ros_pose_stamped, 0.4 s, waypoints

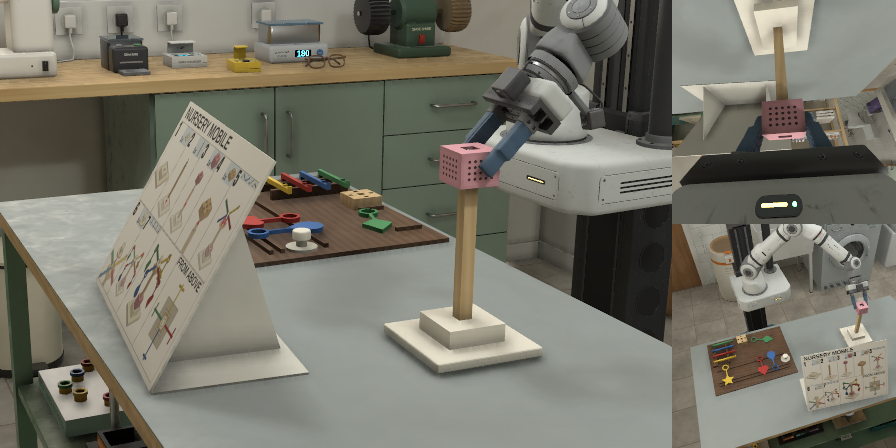R 554 463 1044, 70 -7 -71, 10 99 0, 54. Base. Camera 1359 1547 1338, -47 -84 -27, -87 49 1
pose: {position: {x: 0.5542, y: 0.4626, z: 1.0443}, orientation: {x: 0.047, y: 0.924, z: -0.019, w: 0.380}}
gripper: {position: 0.0536}
base: {forward: 0.0000, left: 0.0000, turn_left: 0.000}

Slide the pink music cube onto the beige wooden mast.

pose: {position: {x: 0.5545, y: 0.4624, z: 0.9354}, orientation: {x: 0.047, y: 0.923, z: -0.018, w: 0.380}}
gripper: {position: 0.0421}
base: {forward: 0.0002, left: 0.0000, turn_left: 0.000}
